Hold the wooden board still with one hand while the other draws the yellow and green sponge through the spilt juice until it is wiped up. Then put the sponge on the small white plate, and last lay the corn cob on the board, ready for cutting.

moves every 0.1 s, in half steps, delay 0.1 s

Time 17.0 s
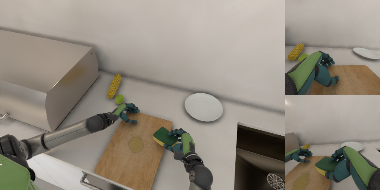C546 R522678363442562553549474583040t516515625i521568625m504574626r487572622l472567609e523685238 L487694404574567506485525405042t515482624i521425625m504424625r487424622l473422609e366686357

R416514547500508500500e475510530
R435522538500506500500 Ll496502500
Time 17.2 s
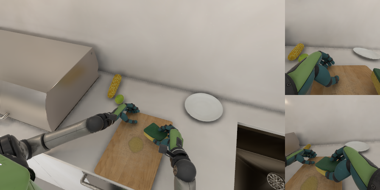C546 R511678369444562555552474582041t516515625i521568625m504574626r487572622l472567609e519686243 L487694404574567506485525405042t515482624i521425625m504424625r487424621l473422609e366686357

R451534526500504500500 Ll497502500
R468542518i500501500
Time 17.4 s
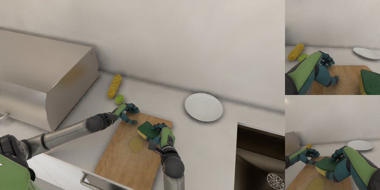C546 R505681373445562556553474581041t516515625i521568625m504574626r487572622l472567609e516688246 L487694404574567506485525405042t515482624i521425625m504424625r487424621l473422609e366686357

R483546510500502500500
R495536505
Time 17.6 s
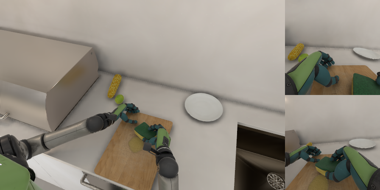C546 R502686374445562557554474580041t516515625i521568625m504574626r487572622l472567609e512690247 L487694404574567506485525404042t515482624i521425625m504424625r487424621l473422609e366686357

R500522500 Lr499499501l497502501
hold
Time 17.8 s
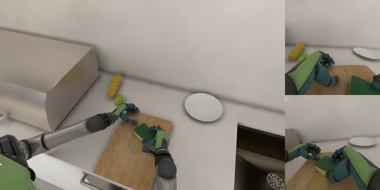C546 R502689374446561557554474580041t516515625i521569625m504574625r487572622l472567609e510691246 L487694404574567506485525404042t515482624i521425625m504424625r488424621l473422609e366686357

hold
hold
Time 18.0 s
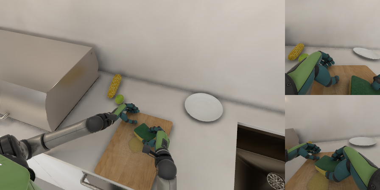C546 R502689374446561557554474580041t516515625i521569625m504574625r487572622l472567609e510692246 L487694404574567506485525404042t515482624i521425625m504424625r488424622l473422610e366686357

R497502497
R491502493
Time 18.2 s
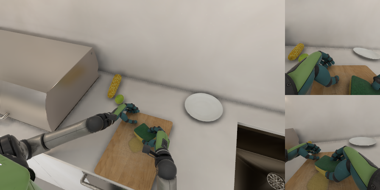C546 R502690374446562557554474580041t516515625i521569625m504574625r487572622l472567609e510692246 L487694404574567506485525404042t515482624i521425625m504424625r488424622l473422610e366686357

R485504487r500499499
R478504482 Ll497501500
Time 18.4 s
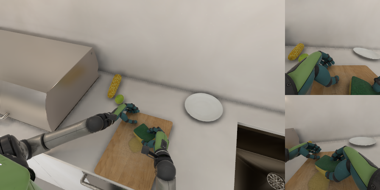C546 R501690373446562557554474580041t516515625i521569625m504574626r487572622l472567609e510692245 L487694404574567506485525404042t515482624i521425625m504424625r488424622l473422610e366686357

R477502479
R475502479r500499500
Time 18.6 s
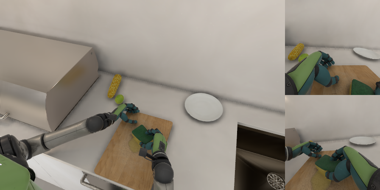C546 R498690371446562557554474580041t516515625i521569625m504574626r487573622l472567609e509693243 L487694404574567506485525404042t515482624i521425625m504424625r488424622l473422609e366686357

R475504479r501500500
R475504479
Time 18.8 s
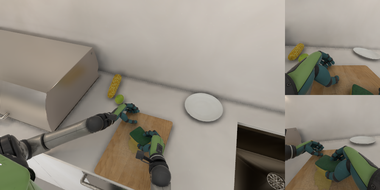C546 R496690369446562557555474580041t516516625i521569625m504574626r487573622l472567609e507695241 L487694404574567506485525404042t515482624i521425625m504424625r488424622l473422609e366686357

R477502477
R477502477r499500500 Ll497501500
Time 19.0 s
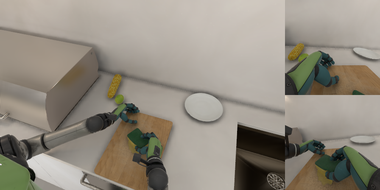C546 R493690366446562557555474580041t516516625i521569625m504574626r488574622l472567609e505696239 L487694404574567506485525404042t515482624i521425625m504424625r488424622l473422609e366686357

R477504479
R475504479
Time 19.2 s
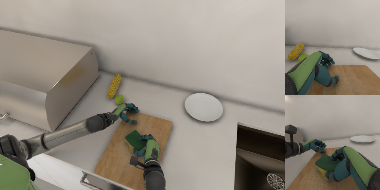C546 R491690364446562557555474580041t516516625i521569625m504575626r488575622l472567609e503697237 L487694404574567506485525404042t515482624i521425625m504424625r488424622l473422609e366686357

R475502479 Lr498499501
R475502479
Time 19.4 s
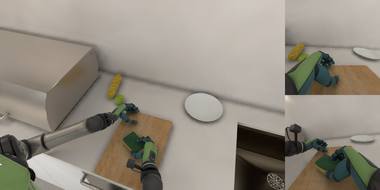C546 R488690361446562557555474580041t516516625i521569625m504575626r487575622l472567609e502698235 L487694404574567506485525404042t515482624i521425625m504424625r488424622l473422609e366686357

R475504479
R475504479 Ll497500500
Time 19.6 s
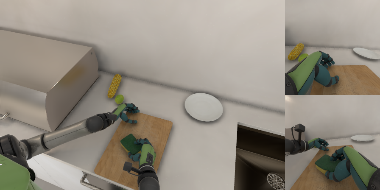C546 R486690359446562557555474580041t516516625i521569625m504575626r487575622l472567609e500700233 L487694404574567506485525404042t515482624i521425625m504424625r488424622l473422609e366686357

R477504479
R477504479 Lr498499500
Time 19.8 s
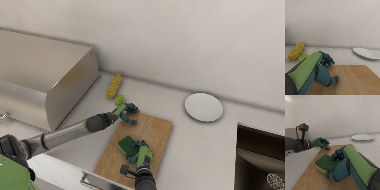C546 R483690356446562557555474580041t516516625i521569625m504575626r487575622l472567609e498701231 L487694404574567506485525404042t515482624i521425625m504424625r487424622l473422609e366686357

R479504478
R484504477
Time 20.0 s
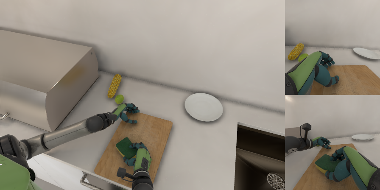C546 R481690354446562557555474580041t516516625i521569625m504575626r487575622l472567609e496701229 L487694404574567506485525404042t515482624i521425625m504424625r487424622l473422609e366686357

R499504489
R520504510
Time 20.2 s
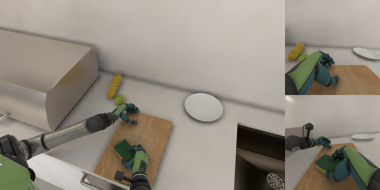C546 R480690352446562557555474580041t516516625i521569625m504575626r487575622l472567609e495702227 L487694404574567506485525404042t515482624i521425625m504424625r487424621l473422609e366686357

R534504526
R542504535
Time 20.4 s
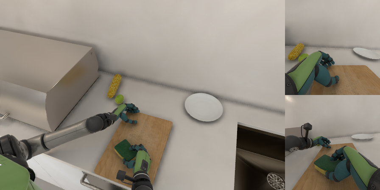C546 R482690353446562557554474580041t516515625i521569625m504575626r487575622l472567609e496701227 L487694404574567506485525404042t515482624i521425625m504424625r487424621l473422609e366686357

R545502539 Lr499500501
R545502541
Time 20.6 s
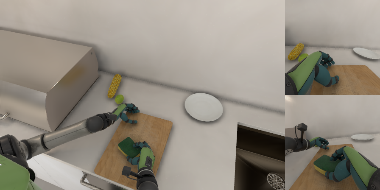C546 R486691357445562557554474580041t516515625i521569625m504575626r487575622l472567609e499700230 L487694404574567506485525404042t515482624i521425625m504424625r487424621l473422609e366686357

R545502541
R545502541
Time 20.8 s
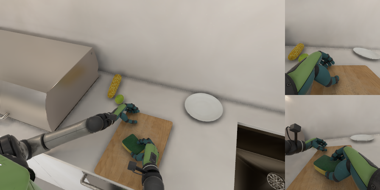C546 R491691361445562557554474580041t516515625i521569625m504575626r487575622l472567609e502698233 L487694404574567506485525404042t515482624i521425625m504424625r487424622l473422609e366686357

R545502541
R545504541
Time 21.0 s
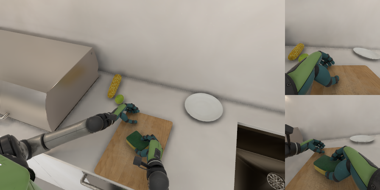C546 R495691365445562557554474580041t516515625i521569625m504575626r487575622l473567609e505696237 L487694404574567506485525404042t515482624i521425625m504424625r488424622l473422609e366686357

R541504538
R533504532 Ll498501501
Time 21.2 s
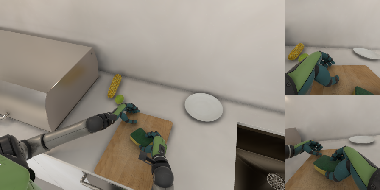C546 R499691369445561557554474580041t516515625i521569625m504575626r487575622l473567609e508694240 L487694404574567506485525404042t515482624i521425625m504424625r488424622l473422609e366686357

R525502523
hold
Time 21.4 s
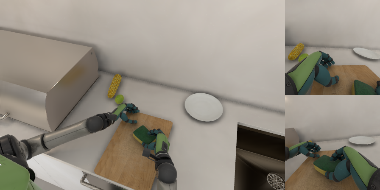C546 R502691372445562557554474580041t516515625i521569625m504575626r487574622l473567609e510692243 L487694404574567506485525404042t515482624i521425625m504424625r488424622l473422609e366686357

hold
Ll497501500
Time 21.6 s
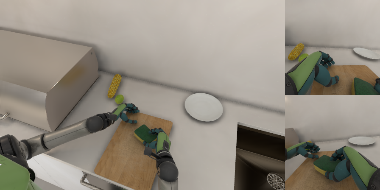C546 R503691373445562557554474580041t516515625i521569625m504575626r487574622l473567609e511692244 L487694404574567506485525404042t515482624i521425625m504424625r488424622l473422610e366686357

Lr498500500
R505496504500502500500 L503504505t500506500i500494500m500494500r498493500l498495500
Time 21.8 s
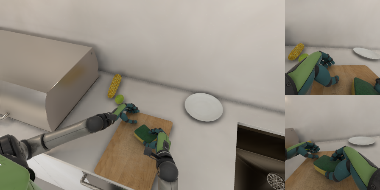C546 R503691373445562557554474580041t516515625i521569625m504575626r487574622l473567609e511692244 L487694404574567506485525404042t515482624i521425625m504424625r488424622l473422610e366686357

R507482504500506500500 L506492510496498501500t500512500i500488500m500489500r498486500l499488498
R516462509500514500500 L510470525496492499500t500515500i500485500m500486500r499481499l501487497
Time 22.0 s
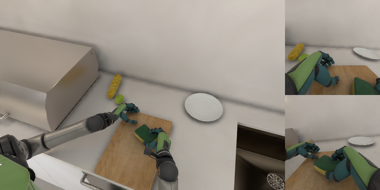C546 R504690373446562557555474579041t516515625i521569625m504575626r487575622l472567609e511692244 L487694404574567506485524404048t515484624i521422625m504421625r487421622l472419610e366686358

R533442517500522500500e499492527 L511442542496486499500r501488499l502489498
R557442528500528500500e513480537 L508434562496478501500r502496500l500495500
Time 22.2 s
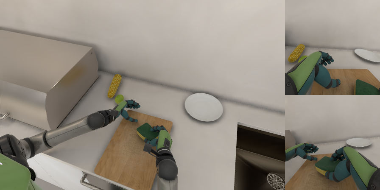C546 R506685374450561561560474576041t516515625i521569625m504575626r487575622l472567609e509692246 L488689408574567508489523403067t515494624i521412625m504412625r486408621l473410608e368686359

R576460540500530500500e514476541 L501442579495468505500r501501500e561494542
R589478545500530500500e522468541 L492456589495458505500e570500532
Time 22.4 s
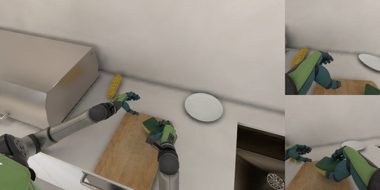C546 R513679378456562566568475569041t516515625i521569625m504575626r487575622l472567609e511690249 L489682416572568513498522402073t515497624i521409625m504409625r487406621l473406607e373686364

R595490547501528498500e522466541 L485476593495452505500e573506520
R595498547501526498500 L479488590493448504500r500501500e574506516
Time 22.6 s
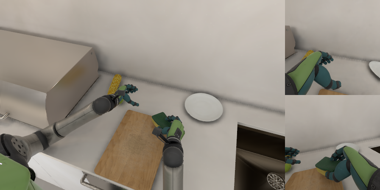C546 R523677383464562570575475561041t516515625i521569625m504575626r487575622l472567609e513687254 L487678426568569524514520403073t515498624i521409625m504409625r487407621l472407608e381685368

R592500548500526500500 L474494586492448506500
R594502549500526500500e515456550 L471498583494448507500
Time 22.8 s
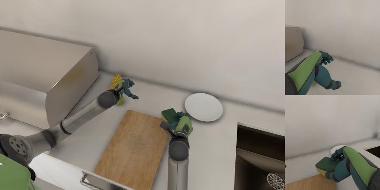C546 R534677388471562573580474554041t516515625i521569625m504574626r487575622l472567609e514683259 L485677436561571534532517407074t515498624i521409625m504409625r487408621l472407608e388686369

R594500549501526498500e536440543 L467500576494446507500
R597502548501526498500e537430546 L461500566494446507500
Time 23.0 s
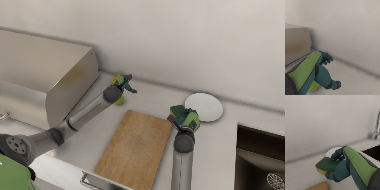C546 R544677394477562575585475546041t516515625i521569625m504574626r487575622l472567609e516679264 L481677445552574543548516414074t515498624i521409625m504409625r487408621l472407608e396685371

R597506548500526500500e527424553 L457498559492448506500
R589516545500524500500e515422560 L455498552493448504500
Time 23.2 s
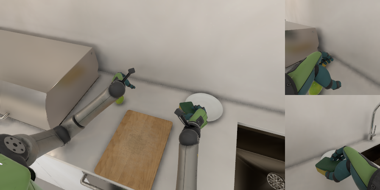C546 R555678399485562577589475538041t516515625i521569625m504574626r487575622l472567609e520671269 L476677452541576551564515425074t515498624i521409625m504409625r487408621l472407608e403684373

R579530538501522498500e497426563 L453498543495450505500
R562536530501518498500e482434564 L451500536494452507500
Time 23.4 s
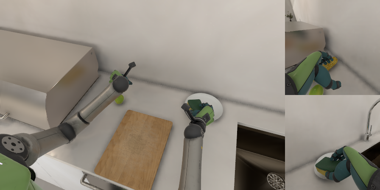C546 R564680404491561578592475530041t516515625i521569625m504574626r487575622l472567609e522663276 L471677458530578555577514438074t515498624i521409625m504409625r487408621l472407608e409682375

R542532520500512500500e476446556 L447504535492450506500
R526524511498508499500e476462541 L447512533492450506500
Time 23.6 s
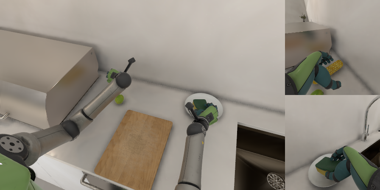C546 R570684407496561579593474525041t516515625i521569625m504574626r487575622l472567609e520656282 L465677462518580558587515453074t515498624i521409625m504409625r487408621l472407608e413679377

R512512503 L453526528495456505500
L463536523496466505500
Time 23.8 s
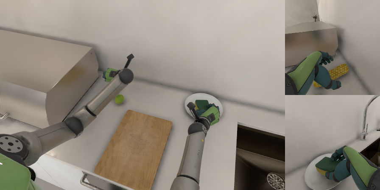C546 R572686408497562579594474523041t516515625i521569625m504574626r487575622l472567609e518651287 L458678465506581558594516469074t515498624i521409625m504409625r487408621l472407608e418676379

L480538511497482503500
L493528504
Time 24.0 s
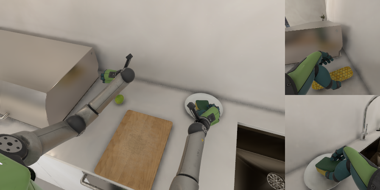C546 R573686408498562578594474523041t516515625i521569625m504574626r487575622l472567609e517651288 L455682468498582557596517479074t515498624i521409625m504409625r487408621l472407608e420675379

L498516499500498500500
hold
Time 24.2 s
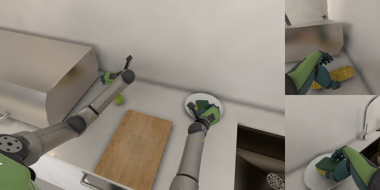C546 R572686408498562578594474523041t516515625i521569625m504574626r487575622l472567609e517651288 L454685468497582557597517480074t515498624i521409625m504409625r487408621l472407608e421675379

L500500500
hold
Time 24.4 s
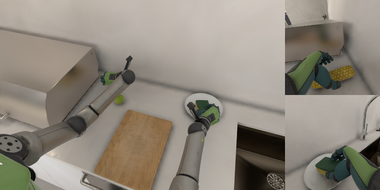C546 R572686408498562578594474523041t516515625i521569625m504574626r487575622l472567609e517651288 L454685468497582557597517481074t515498624i521409625m504409625r487408621l472407608e421675379

R500504500 L501500504
R500514500 L503502511502498501500
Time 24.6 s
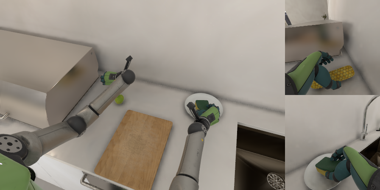C546 R572686408498562578594474523041t516515625i521569625m504574626r487575622l472567609e517651288 L454685468497582557597517481074t515498624i521409625m504409625r487408621l472407608e421675379

R500522500t499504499i500501500m500497499r501500500l500501500 L506508516
R501526498t499498500i500509501m500505500r501506500l500509501 L506524516502498499500
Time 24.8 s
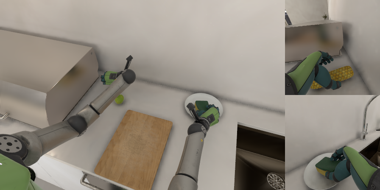C546 R572688408498562578594474523041t516515625i521569625m504574626r487575622l472567609e516651288 L455686469496582558597517482074t515498624i521409625m504409625r487408621l472407608e422675379

R501522498t499489500i500519501m500514500r500515500l499519501 L505538512502498499500
Rt499486500i500522500m500517500r500516500l500525498 L503544505
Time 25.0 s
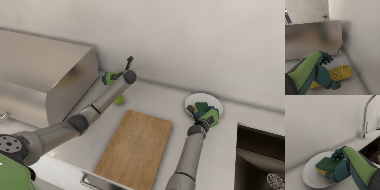C546 R572691408498562578594474523049t515513625i521574626m504579626r488579622l472573610e514650290 L455689471496581558597517482074t515498624i521409625m504409625r487408621l472407608e423674379

R500502500t500488499m501514499r500512499 L502544501t500495500i500505500m500505500r500505500l500503501
Rt500494499m501507499l501509497 L501534498i500506500r500506500
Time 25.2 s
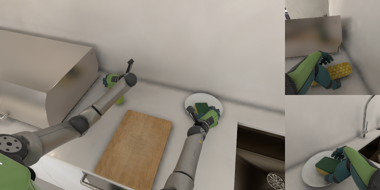C546 R572692408498562578594474523071t515504625i521589626m504590626r487590622l472590609e513649291 L455694471496581558597517483073t515498624i521409625m504409625r487408621l472407608e424675378

Rm500502500r500502500 L498522499t500495500i500506500m500505500r500506500l500505501
Rm500499500 L500510500t500495500i500506500m500505500r500505500l500507501
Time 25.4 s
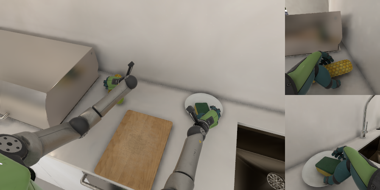C546 R572692408498562578594474523079t515500624i521593626m504594625r487593621l472595607e513650291 L455697471496581559597517483065t515494624i521414625m504413625r487413621l473409609e424676377

L500504500t500495500i500505500m500505500r500505500l500506500
Lt500495500i500505500m500505500r500505500l500505500
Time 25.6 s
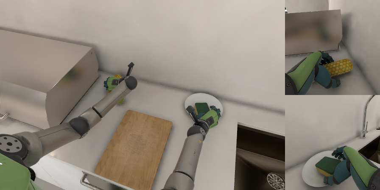C546 R572692408498562578594474523078t515500624i521593626m504594625r487594622l472595607e513650291 L455698471496581559597517483059t515491624i521417625m504416625r487416621l473415609e424676377

Lt500496500i500505500m500505500r500505500l500504500
Lt500496500i500505500m500505500r500505500l500505500
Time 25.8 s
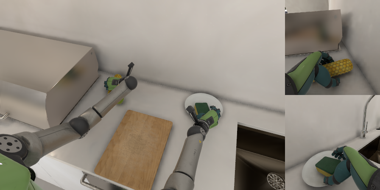C546 R572692408498562578594474523078t515500624i521593626m504594625r487594622l472595607e513650291 L455698471496581559597517483053t515488624i521420625m504419625r487419621l473417609e424676377

Lt500496500i500499500m500505500r500505500l500505500
Lt500496500i500498500m500505500r500505500l500505500
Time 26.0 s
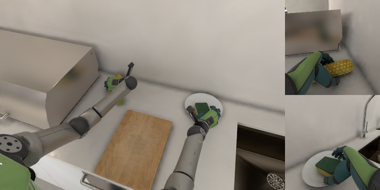C546 R572692408498562578594474523078t515500624i521593626m504594625r487594622l472595607e513650291 L455698471496581559597517483048t515486624i521422625m504422625r487422621l473421609e424676377

Lt500496500m500504500r500505500l500505500
Lt500496500m500499500r500505500l500505500
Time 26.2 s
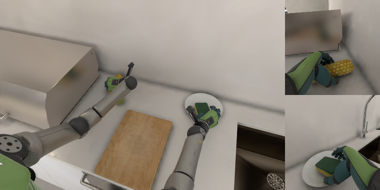C546 R572692408498562578594474523078t515500624i521593626m504594625r487594622l472595607e513650291 L455698471496581558597517483046t515484624i521420625m504425625r487425621l473424609e424676377

Lt500498500i500501500m499500500r500502500l500501500
Lt500490499i500506500m500503500
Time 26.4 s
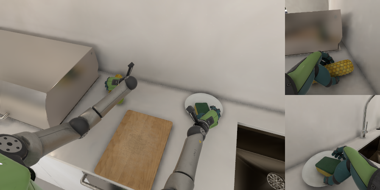C546 R572692408498562578594474523078t515500624i521593626m504594625r487594622l472595607e513650291 L455698471496581558597517483046t515483624i521420625m504424625r487428621l473427609e424676377

Lt501482497i500510499m500505499r500502500
Lt501479495i500510498m500506498
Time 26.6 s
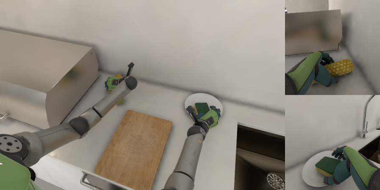C546 R572692408498562578594474523078t515500624i521593626m504594625r487594622l472595607e513650291 L455698471496581558597517483042t515481624i521423625m504425625r487428622l473426609e424676377

Lt501478495i500511498m500509498r501504499l500501500
R500494500t500496500i500504500m500504500r500504500l500503499 L500496500500502500500t501479495l500503500
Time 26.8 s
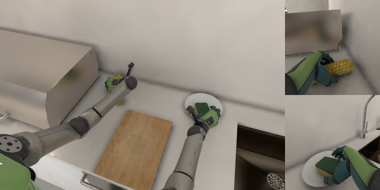C546 R572692408498562578594474523078t515500624i521593626m504594625r487594622l472595607e513650291 L455698471496581558597517483040t516480624i521423625m504425625r487428622l473426609e424676377

R499484498502500501500t500491500i500507500m500509500r500509500l500507496e525508478 L501486502500506500500
R498470491t500489499i500511499m500512500r500512500l500508496e547512459 L501470504500514500500
